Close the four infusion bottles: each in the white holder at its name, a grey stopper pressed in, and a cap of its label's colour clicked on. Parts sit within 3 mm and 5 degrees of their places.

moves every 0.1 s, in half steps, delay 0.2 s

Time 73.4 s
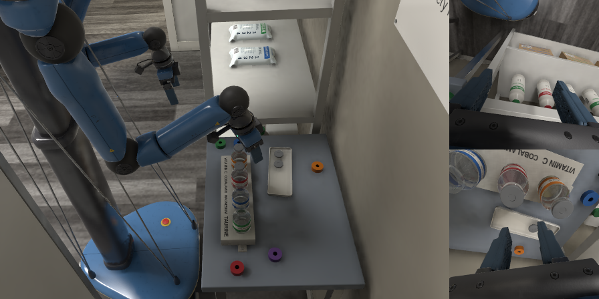C547 R519712439522597513448500585041e433684415 L448723524515599501494500600094e360668510

R547530533502466500500
R547536533500466500500
R546544534500466498500
R541554532500468498500
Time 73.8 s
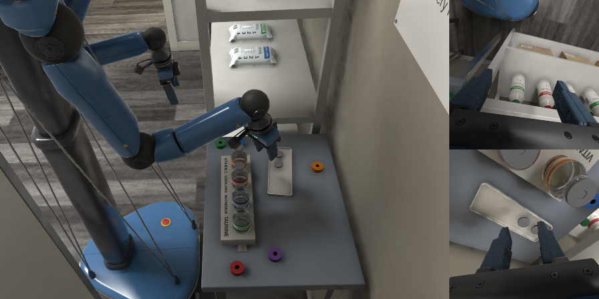C547 R528718446518597518430500571041e441682417 L448723524515599501494500600094e360668510

R535558529500472500500
R523548521500482500500
R514534512500490498500
R505518505
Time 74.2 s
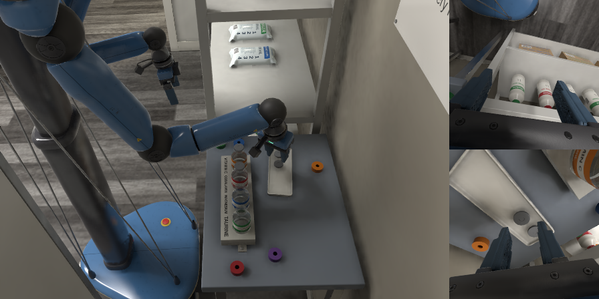C547 R537731453513597521415500553041e452678420 L448723524515599501494500600094e360668510

R500504500502498500500
hold
hold
R500514500
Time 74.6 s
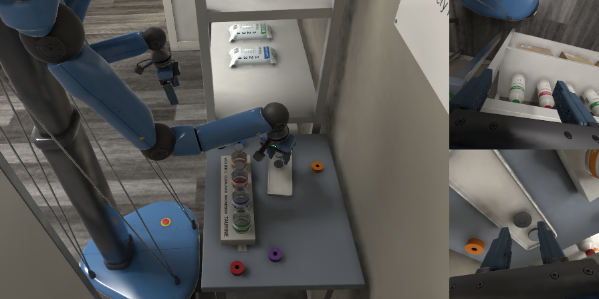C547 R537734454513597522414500551041e452678420 L448723524515599501495500600094e360668510

R500528500
R500524498
R500514498
R500506500
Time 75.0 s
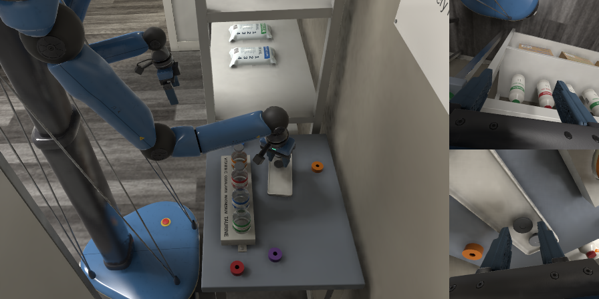C547 R538738453513597522414500551041e453678420 L448723524515599501494500600094e360668510

hold
R500500500
R500500500500500500460
hold
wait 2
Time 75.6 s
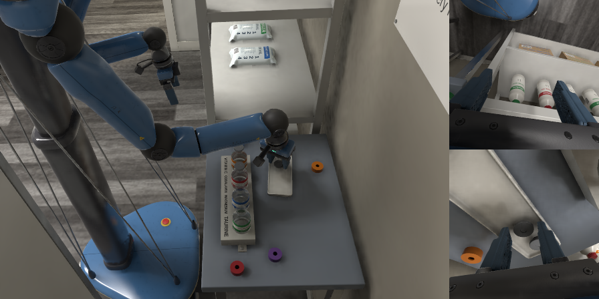C547 R538739453513597522414500551041e453678420 L448723524515599501494500600094e360668510

hold
hold
R500496500
R500478500
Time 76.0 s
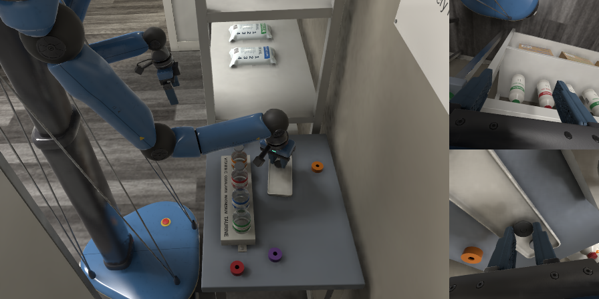C547 R538739453513597522414500551027e453678420 L448723524515599501494500600094e360668510

R498456498500502500500
R490440487500506500500
R480434475500512500500
R467434456500520500500
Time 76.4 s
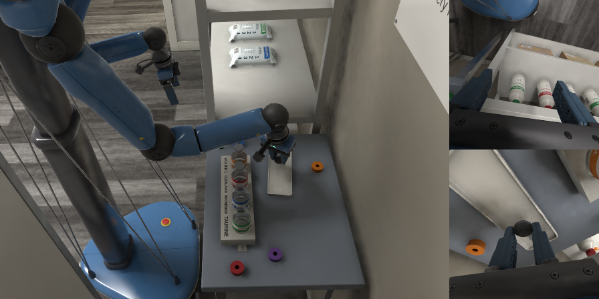C547 R537730452514597522415500552027e451678420 L448723524515599501494500600094e360668510

R457440440498528500500
R451448429498534502500
R449454427500536502500
R449460427500534500500
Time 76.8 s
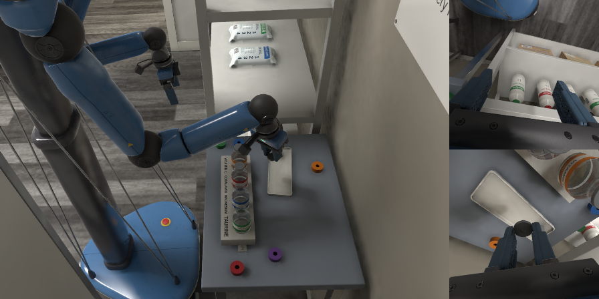C547 R530718442517597519425501566027e445681417 L448723524515599501495500600094e360668510

R447466427500534500500
R447474427498536502500
R447482429498534502500
R452494436500530500500
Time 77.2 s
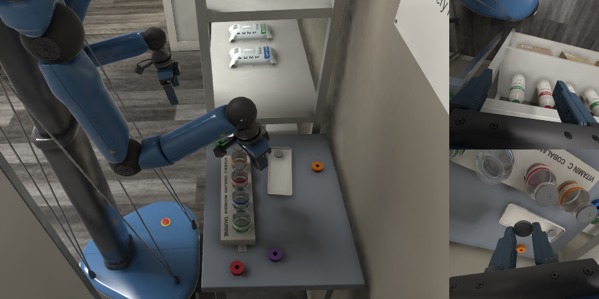C547 R518710426522596515444500583027e433684413 L448723524515599501494500600094e360668509

R457504446500528500500
R470512464498520500500
R483516480498510500500
R495512491500504500500
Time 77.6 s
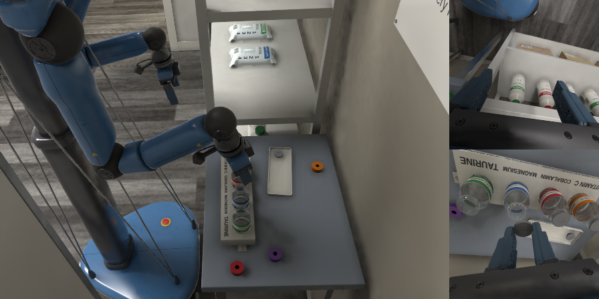C547 R508709413524597509465500594027e420685411 L448723524515599501494500600094e360668510

hold
R500500500
hold
hold
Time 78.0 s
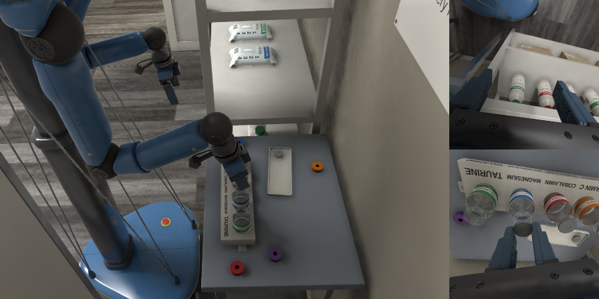C547 R507711412524597509467500594027e419685411 L448723524515599501494500600094e360668510

R500504500
R500508500
R500512498
R500512498
R500512500
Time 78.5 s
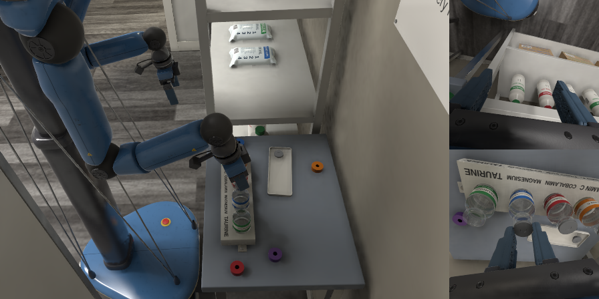C547 R507712412524597509467500594027e418685411 L448723524515599501494500600094e360668510

R500512502
R500516502498500502500
R502522500
R502528500
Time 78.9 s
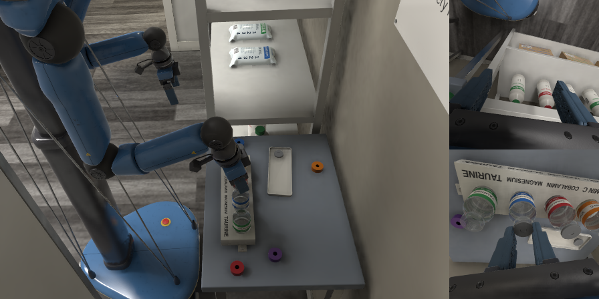C547 R507714411524597509467500594027e417685411 L448723524515599501495500600094e360668510

R502530500499500504500
R502532500
R502532500501500504500
R500522500500500502500
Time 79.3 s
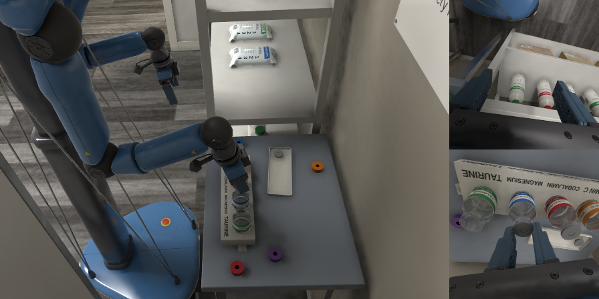C547 R507715412524597508467501594028e418685411 L447723525515599501495500600094e360668510

R498510498502500500500
R500500500
R500494500
hold
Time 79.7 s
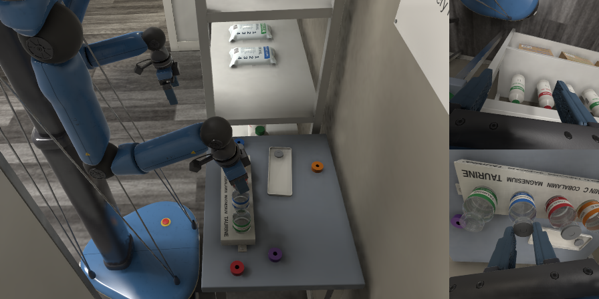C547 R507715411525596508467501594028e417685411 L448723524515599501494500600094e360668510

R498494500
hold
hold
hold
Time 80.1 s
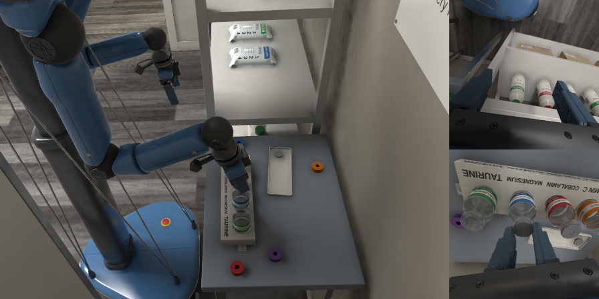C547 R507714411524597509467500594028e418685411 L448723524515599501494500600094e360668510

R502504500
R502506500500500500513
R500504500
hold
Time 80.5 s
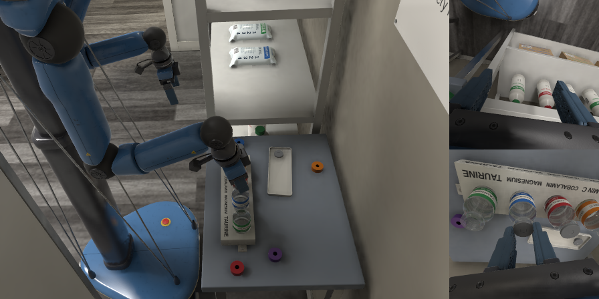C547 R507714411524597509467500594028e418685411 L448723524515599501494500600094e360668510

hold
R500496500
R503482506
R508466513
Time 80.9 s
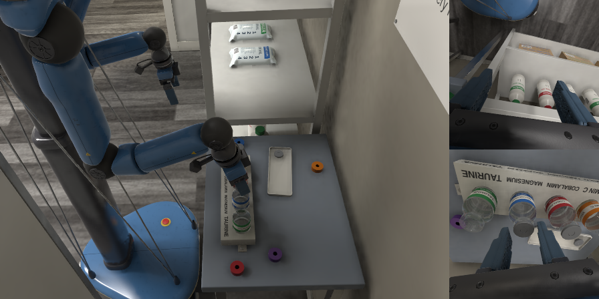C547 R507715412524597509467500594041e417685411 L448723524515599501494500600094e360668510

R521468531500502500500
R532482552500504500500
R543500570500504500500
R551516581500504500500
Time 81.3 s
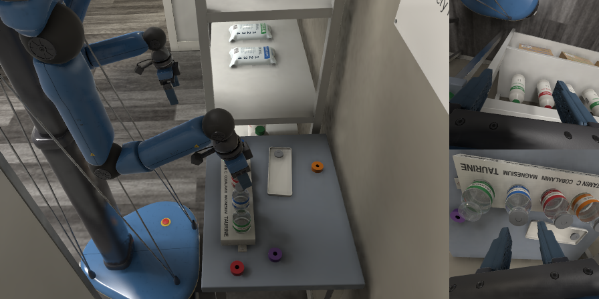C547 R510709416525597508468500595041e424685411 L448723524515599501494500600094e360668510

R553528585500504500500
R553534583500504500500
R551540581500504500500
R551544581502504500500
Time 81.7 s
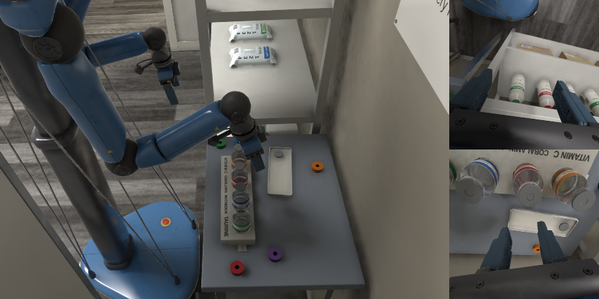C547 R519712432525597507471501596041e432684414 L448723524515599501494500600094e360668510

R550546579502504500500
R548546578500504500500
R543546570500504500500
R538546561502504498500
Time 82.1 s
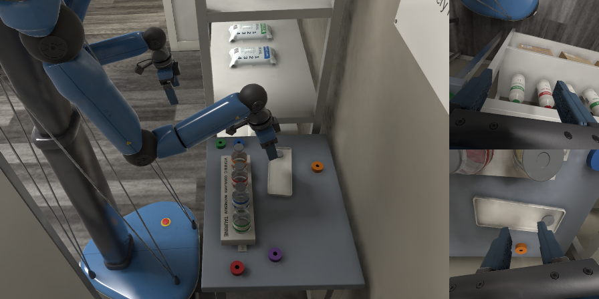C547 R532723452524597506474501597041e446680422 L448723524515599501494500600094e360668510

R526542539
R513534518
R505518507
hold
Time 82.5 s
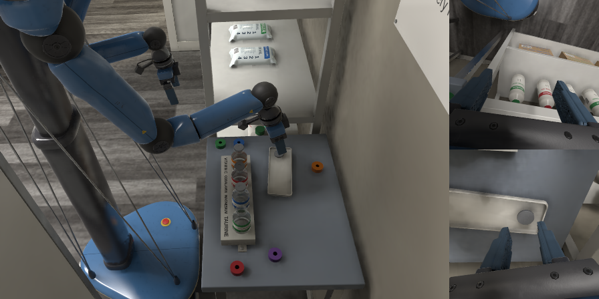C547 R539731463525597505476501597041e451678426 L448723524515599501494500600094e360668510

hold
hold
R500516498
R500528498
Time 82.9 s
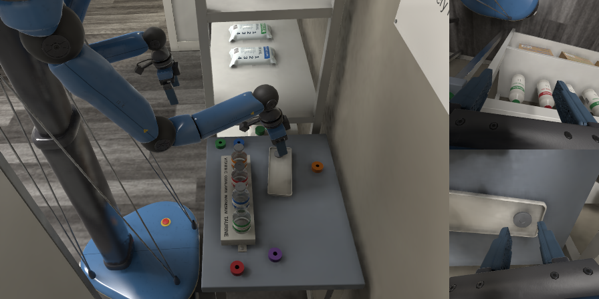C547 R539733464525597506476500597041e452677427 L448723524515599501494500600094e360668510

R498526498
R498516500
hold
R500500500
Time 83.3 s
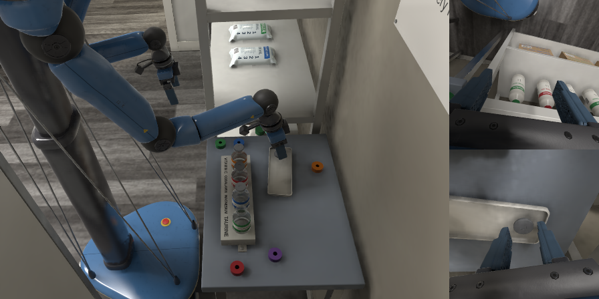C547 R539738464525597506476500597041e452677427 L448723524515599501494500600094e360668510

R500500500500500500460
hold
hold
hold
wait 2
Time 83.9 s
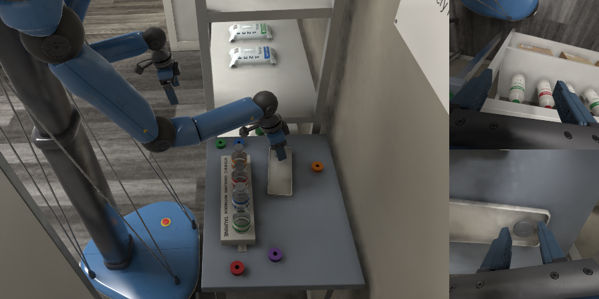C547 R539739464525597506476500597034e452677427 L448723524515599501494500600094e360668510

R500496500
R500476500
R500452498
R494436489500502500500
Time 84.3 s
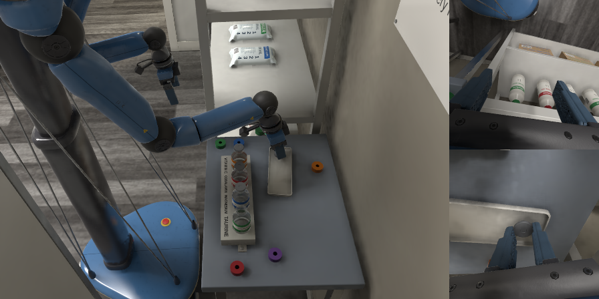C547 R539739464525597506476500597027e452677427 L448723524515599501494500600094e360668510

R488428475
R479430455500504500500
R472438433500506502500
R466450420500506502500
